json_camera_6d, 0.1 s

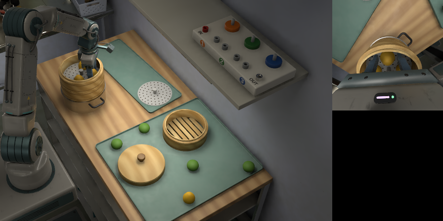R -301 -154 1877, -3 67 74, -9 74 -67, 53. Base. Camera 1442, 2 -68 -74
{"arm": {"position": [-0.301, -0.154, 1.877], "rotation": [0.995, 0.087, -0.043, -0.093, 0.737, -0.669], "gripper": 0.053}, "base": [0.000, 0.000, 0.000]}

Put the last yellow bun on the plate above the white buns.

{"arm": {"position": [-0.300, -0.166, 1.864], "rotation": [0.995, 0.087, -0.043, -0.093, 0.737, -0.669], "gripper": 0.053}, "base": [0.000, 0.000, 0.000]}
